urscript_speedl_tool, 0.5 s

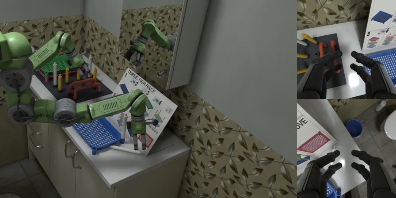R 105 1033 1194, 17 98 -2, 7 -3 -100, 27, tips 18 -23 146, 18 20 146, -18 20 146, -18 -20 146. L -215 938 1629, 48 85 23, 42 1 -91, 21, tips 19 18 147, 18 -18 147, -18 -18 146, -18 18 147. Base. Camera 1142, 8 54 84, 99 -14 0

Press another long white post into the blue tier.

speedl(in_tool([-0.011, -0.072, 0.016, 0.02, -0.20, 0.27]), a=5) # right
rq_move(196) # right
set_thumb([0.000, 0.000, 0.000]) # right
set_index([0.000, 0.000, 0.000]) # right
set_middle([0.000, 0.000, 0.000]) # right
set_ring([0.000, 0.000, 0.000]) # right
speedl(in_tool([0.062, -0.220, 0.026, 0.21, 0.06, -0.32]), a=5) # left
rq_move(201) # left
set_thumb([0.000, 0.004, 0.000]) # left
set_index([0.000, -0.005, 0.000]) # left
set_middle([0.000, -0.007, 0.000]) # left
set_ring([0.000, 0.008, 0.000]) # left
set_base([0.000, 0.000, 0.000])
